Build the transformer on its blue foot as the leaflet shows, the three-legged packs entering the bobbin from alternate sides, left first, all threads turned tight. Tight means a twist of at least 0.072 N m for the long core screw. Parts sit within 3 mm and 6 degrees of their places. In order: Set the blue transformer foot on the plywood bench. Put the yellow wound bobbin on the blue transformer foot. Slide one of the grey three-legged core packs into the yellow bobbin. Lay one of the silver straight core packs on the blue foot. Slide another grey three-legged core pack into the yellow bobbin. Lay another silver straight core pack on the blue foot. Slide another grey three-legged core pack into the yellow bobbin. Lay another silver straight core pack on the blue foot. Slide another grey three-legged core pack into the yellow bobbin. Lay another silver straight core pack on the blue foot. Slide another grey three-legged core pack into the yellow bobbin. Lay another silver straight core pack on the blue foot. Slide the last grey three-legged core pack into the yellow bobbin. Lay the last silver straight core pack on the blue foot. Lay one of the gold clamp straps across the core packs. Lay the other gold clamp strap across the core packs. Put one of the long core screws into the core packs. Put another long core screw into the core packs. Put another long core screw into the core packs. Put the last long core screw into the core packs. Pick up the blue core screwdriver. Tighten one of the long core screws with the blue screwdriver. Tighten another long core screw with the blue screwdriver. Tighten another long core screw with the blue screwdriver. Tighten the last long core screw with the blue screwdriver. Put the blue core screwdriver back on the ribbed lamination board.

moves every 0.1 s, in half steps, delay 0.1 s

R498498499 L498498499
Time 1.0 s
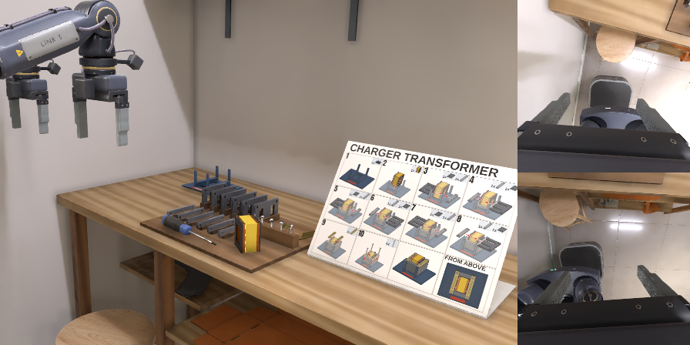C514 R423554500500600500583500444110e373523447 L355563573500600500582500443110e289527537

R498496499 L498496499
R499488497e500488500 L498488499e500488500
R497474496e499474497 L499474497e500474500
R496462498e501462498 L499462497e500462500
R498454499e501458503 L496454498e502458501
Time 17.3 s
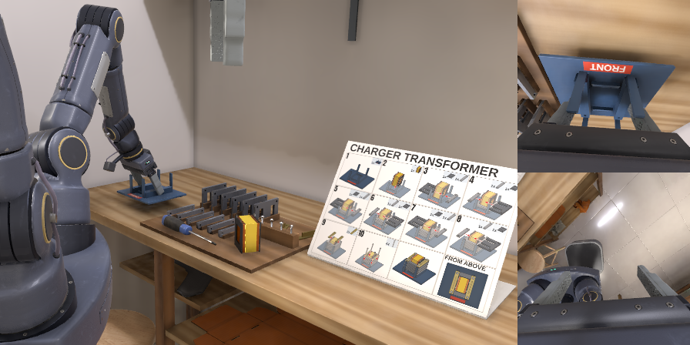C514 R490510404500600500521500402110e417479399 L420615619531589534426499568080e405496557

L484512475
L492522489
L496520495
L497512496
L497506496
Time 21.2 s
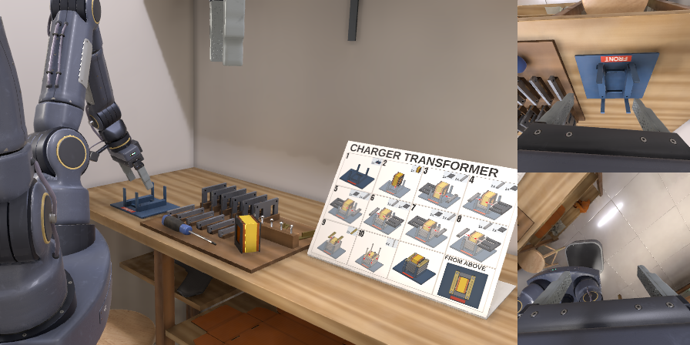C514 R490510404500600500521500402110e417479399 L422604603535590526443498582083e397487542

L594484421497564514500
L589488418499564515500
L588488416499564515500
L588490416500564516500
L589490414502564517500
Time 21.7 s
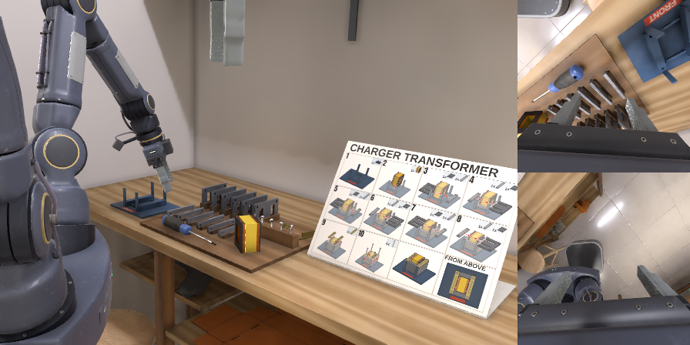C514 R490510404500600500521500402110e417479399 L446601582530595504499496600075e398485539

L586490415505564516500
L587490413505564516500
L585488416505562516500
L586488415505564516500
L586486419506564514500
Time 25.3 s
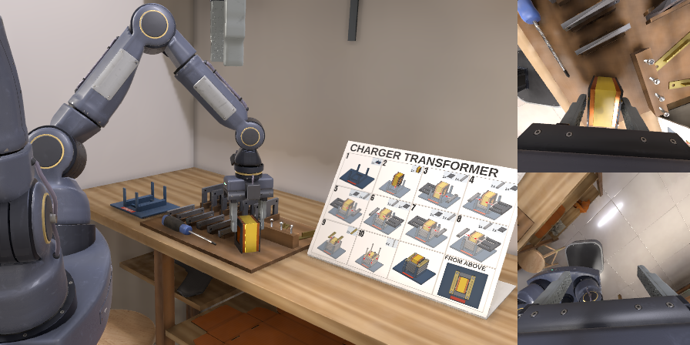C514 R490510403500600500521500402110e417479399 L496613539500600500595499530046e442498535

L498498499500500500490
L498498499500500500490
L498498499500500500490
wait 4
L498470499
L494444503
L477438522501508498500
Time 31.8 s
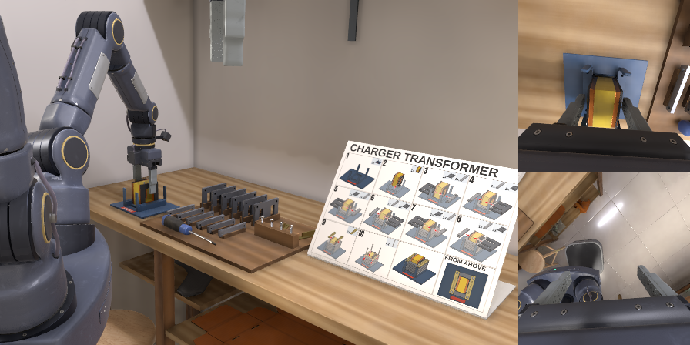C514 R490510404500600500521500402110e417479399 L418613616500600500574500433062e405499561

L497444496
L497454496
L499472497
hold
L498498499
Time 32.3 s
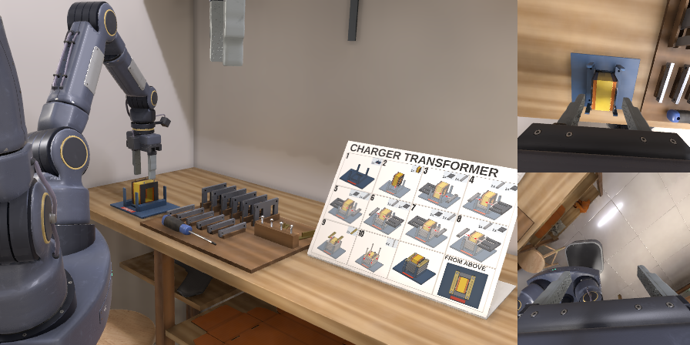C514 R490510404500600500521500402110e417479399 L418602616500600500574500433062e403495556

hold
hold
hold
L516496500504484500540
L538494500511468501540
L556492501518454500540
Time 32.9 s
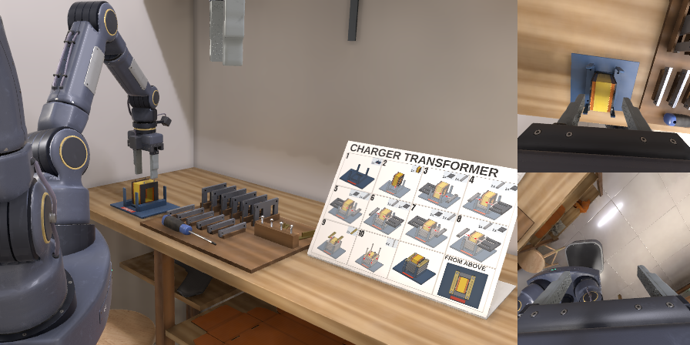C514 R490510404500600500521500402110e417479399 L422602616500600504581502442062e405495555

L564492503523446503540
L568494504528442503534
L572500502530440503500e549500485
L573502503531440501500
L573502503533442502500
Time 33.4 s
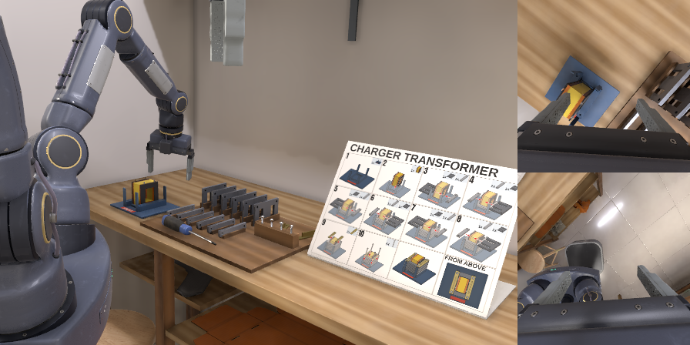C514 R490510404500600500521500402110e417479399 L440602617490596526599513492110e416494551

L574502501534444500500
L578500498536444501500
L579500497536442501500
L581500493535442503500
L575500495530444503500
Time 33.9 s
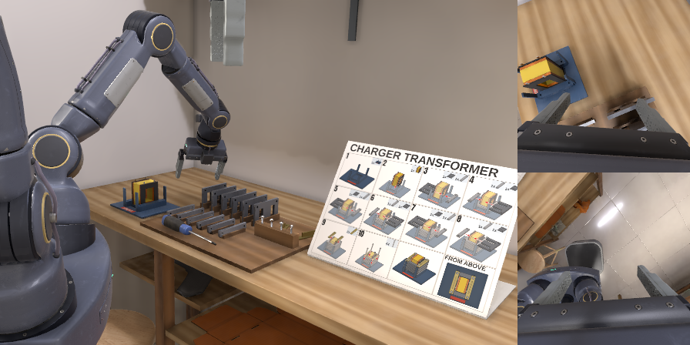C514 R490510404500600500521500402110e417479399 L461602617470585544589509545110e444503541

L573500491529446502500
L557498492521456502500
L538498493515468501500
L515498497507482499500
hold
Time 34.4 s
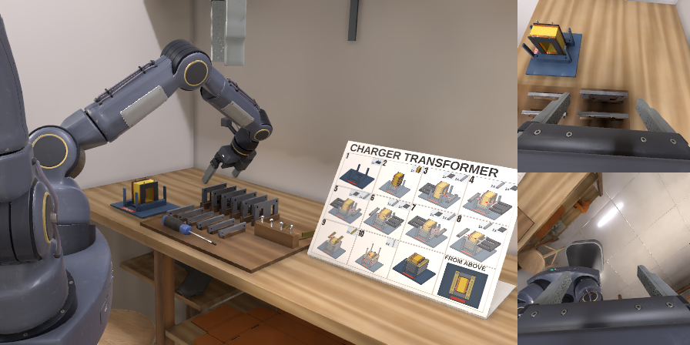C514 R490510404500600500521500402110e417479399 L474602616453576544567500574110e460518537

hold
hold
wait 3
L497498501
hold
hold
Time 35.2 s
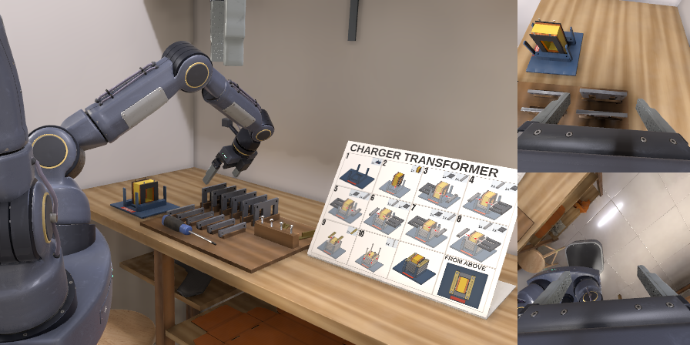C514 R490510404500600500521500402110e417479399 L474602616453577544567500574110e460518537

hold
L486518509
L474538520499502502500
L470542522
L477532517500500500500
L486518509
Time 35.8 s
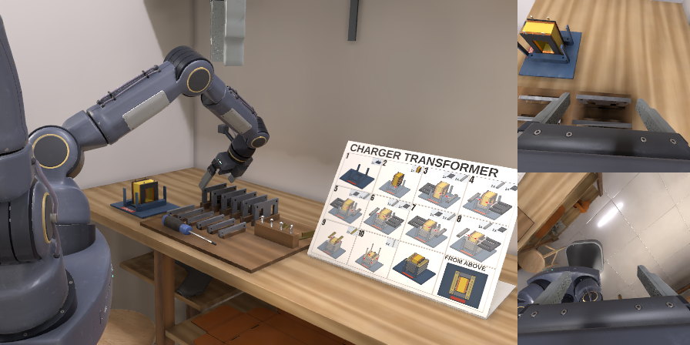C514 R490510404500600500521500402110e417479399 L470609620452576544568501573110e461521541

L494506503
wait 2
L498498499500500500460
L498498499500500500460
L499498497500500500460
hold
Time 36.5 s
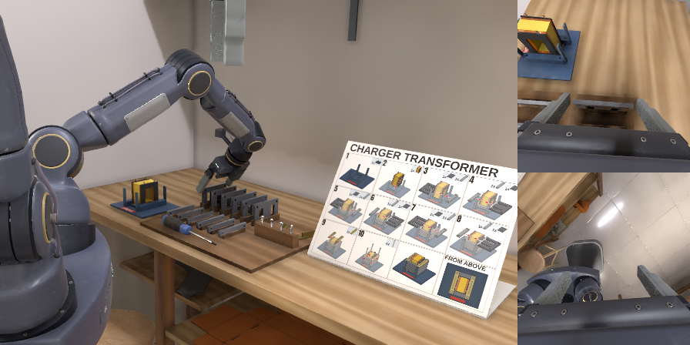C514 R490510404500600500521500402110e417479399 L469611621452576543568501574104e461522541

L498498499500500500460
L498498499500500500490
L498498499500500500490
L498498499500500500490
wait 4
L498474499
L498450499
L498436499501500498500
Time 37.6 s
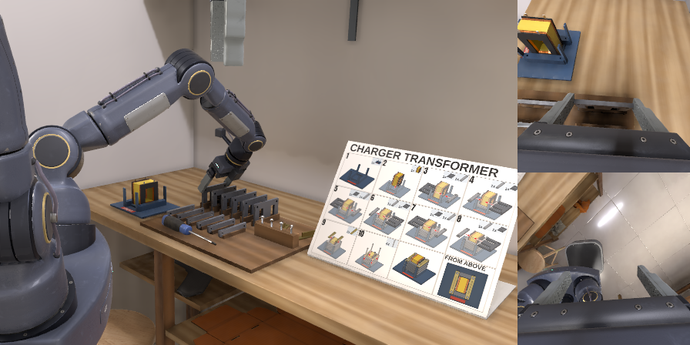C514 R490510404500600500521500402110e417479399 L469608621452576543568501574096e459519541

L488436501497500496500
L460454508487500486500
L429472519476500473500
L404480531466500462500
L398480534462498457500
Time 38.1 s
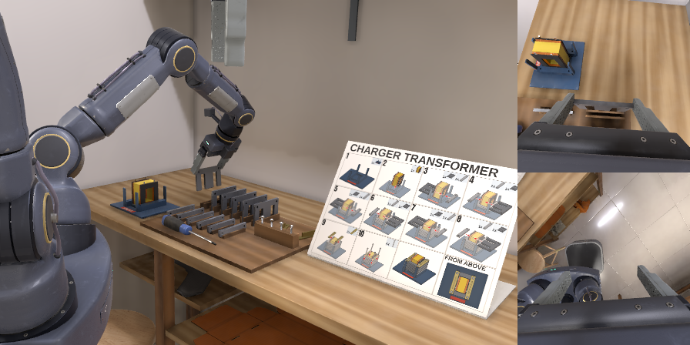C514 R490510404500600500521500402110e417479399 L459597623464587533568501573096e441505548

L393476538462498457500
L393474538463500460500
L391478539464500461500
L390484537466500462500
L388498531468500462500
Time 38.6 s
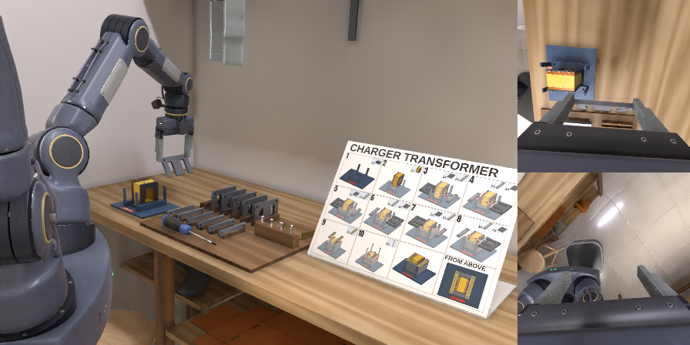C514 R490510404500600500520500402110e417479399 L431592634500600500568501574096e415505564

L389512525469500465500
L391532517470500466500
L397552506472500467500
L417574490473498470500
L443586479476498473500
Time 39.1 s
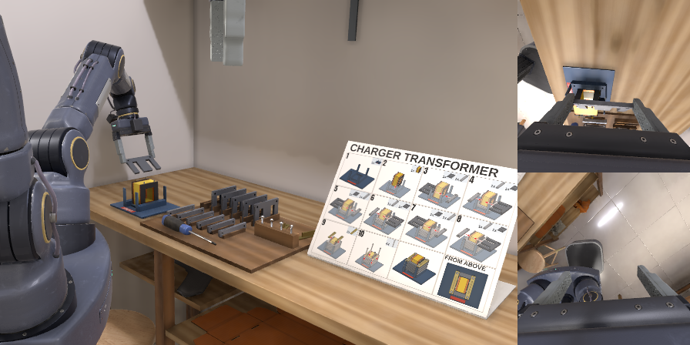C514 R490510404500600500520500402110e417479399 L403600639530591473568500574096e396526582

L468580476480500478500
L486556479487500486500
L496528486
L499506493499500497500
hold
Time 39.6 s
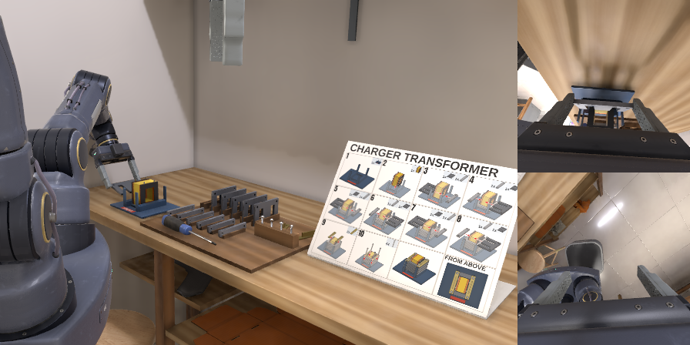C514 R490510404500600500521500402110e417479399 L397616635542582462567500574096e390537587

hold
L506502492500506500500
L514506487500510500500
L516506483500508500500
L514502487
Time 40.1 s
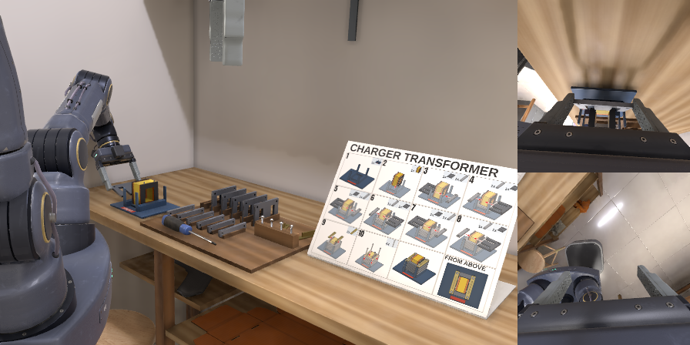C514 R490510404500600500521500402110e417479399 L399617633541582460571500571096e392536587

L508500493
L504498497
L504500493498494499500
L504502488498490499500
L500506491
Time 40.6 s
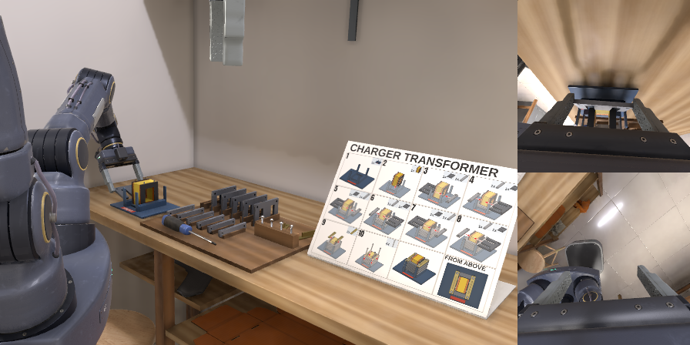C514 R490510404500600500521500402110e417479399 L401618631542582460569500572096e393534586

L497510496
L496516498
L496518498502500501500
L498512499
L499508497
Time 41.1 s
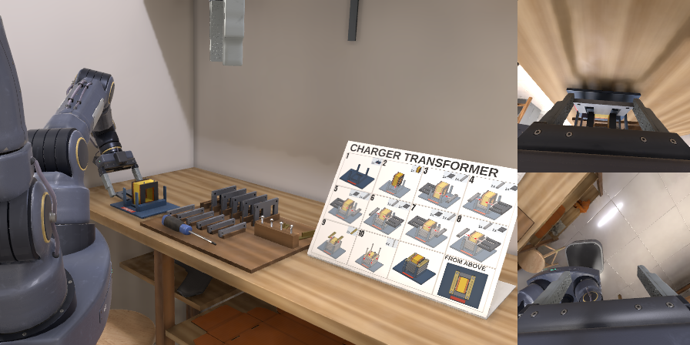C514 R490510404500600500521500402110e417479399 L401621631543582461568500574096e392536587

L504504493
L508500489
L517498482
L522498476
L526498473
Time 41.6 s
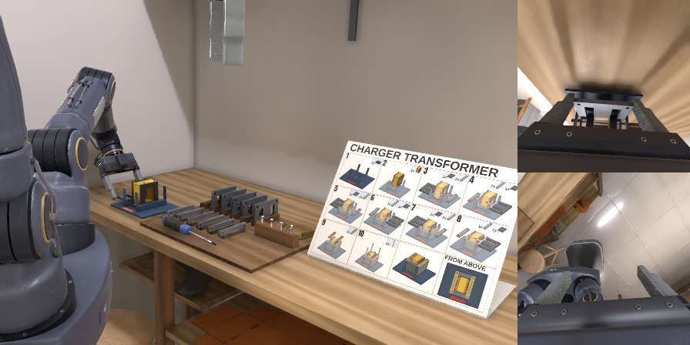C514 R490510404500600500521500402110e417479399 L404622628543582461568500574096e394533585

L526498473
L520498479
L513498484
L506500492
L503500495
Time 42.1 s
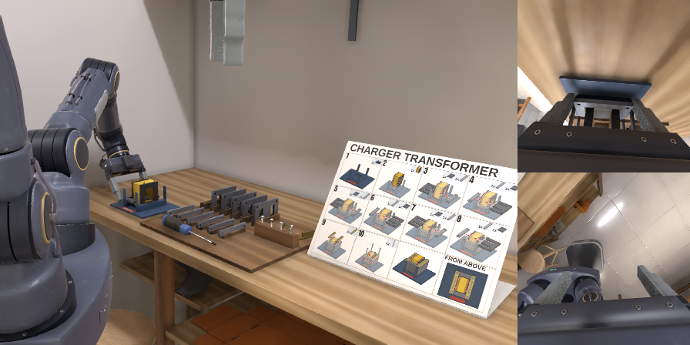C514 R490510404500600500521500402110e417479399 L409622624542582461568500574096e397528584

hold
hold
L500500496500500500510
hold
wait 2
L493498505
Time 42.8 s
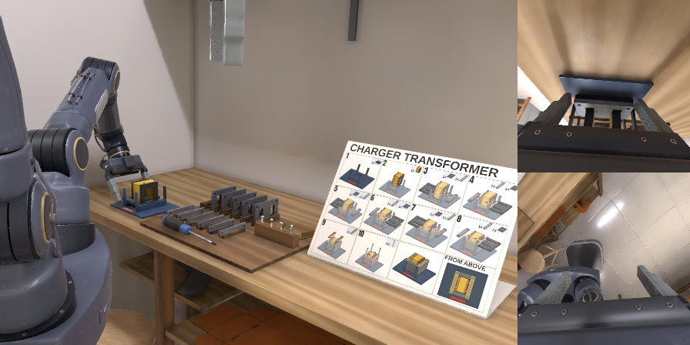C514 R490510404500600500521500402110e417479399 L409622623542582461568500574106e397528583

L479496518
L475496521
L485498510
hold
hold
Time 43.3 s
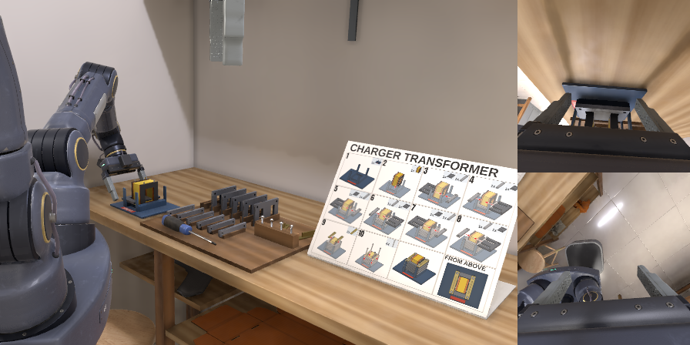C514 R490510404500600500521500402110e417479399 L406622627542582461568500574106e395532585

hold
hold
L499498497501500498460
L499498497501500498460
L498498499500500500460
L498498499500500500464
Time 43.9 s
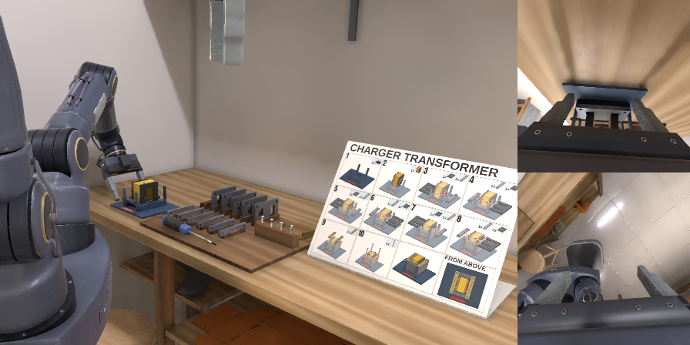C514 R490510404500600500521500402110e417479399 L406622627543582461568500574082e395532585

hold
hold
hold
hold
L501498498
L506498492
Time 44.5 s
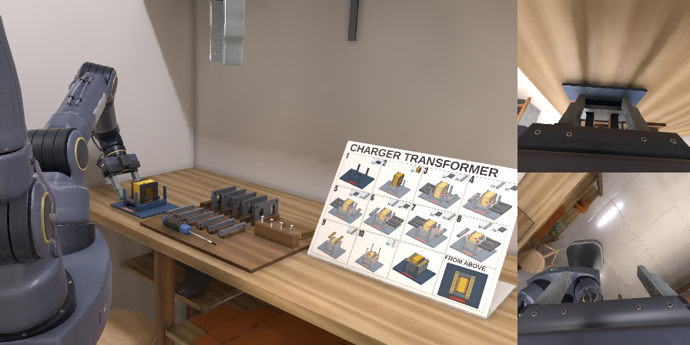C514 R490510404500600500521500402110e417479399 L406622627543582461568500574060e395532585

L511496488502498501500
L514496487
L512498486
L507498490
L503498495
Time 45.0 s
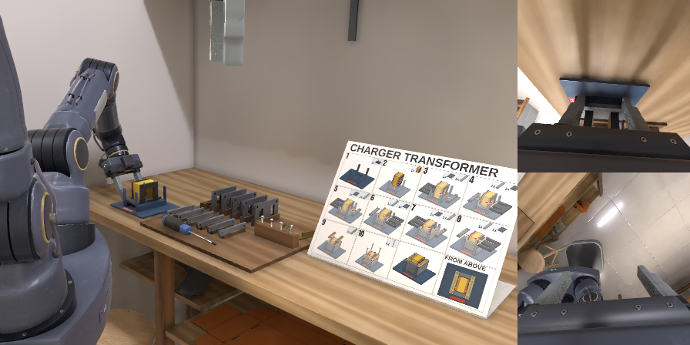C514 R490510404500600500521500402110e417479399 L409622624543582462567499574060e397528584

hold
hold
L483480511502500501540
L471458521504500505540
L482434508519500519540
